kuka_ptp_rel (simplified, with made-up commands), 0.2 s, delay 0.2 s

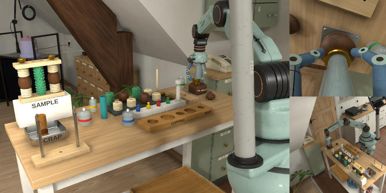R joints 26 46 59 4 67 -10, 565 -281 74, 0 0 -100, 96 -29 0, 62, tips 0 -39 146, 34 20 146, -33 20 146. Torso joints 256. Base. Camera -492 788 482, 78 -53 -33, -56 -83 -1

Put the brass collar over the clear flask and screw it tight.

PTP_REL {A1 -0.17, A2 0.09, A3 -0.25, A4 -0.42, A5 0.30, A6 -23.04}
GRIP(61.9)
